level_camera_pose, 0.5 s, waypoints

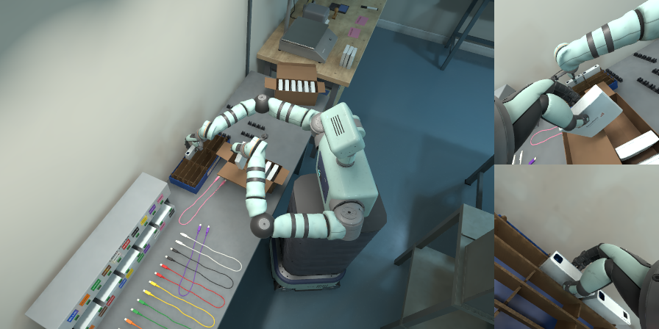R -235 1252 984, -4 100 -4, -88 -2 48, 26, tips 12 20 105, 20 57 106, 5 59 105. L 10 1098 844, 16 94 31, 92 -3 -40, 18, tips 13 -24 104, 20 -55 105, 6 -55 105. Base. Camera 1348, 3 81 58, 100 -3 0
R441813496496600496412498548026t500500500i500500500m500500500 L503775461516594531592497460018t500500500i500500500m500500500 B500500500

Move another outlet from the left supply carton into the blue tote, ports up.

R447801486489594467411506546033t500496500i500505499m500504500 L485772439526562574596493471003t501488496i499506499m499506497
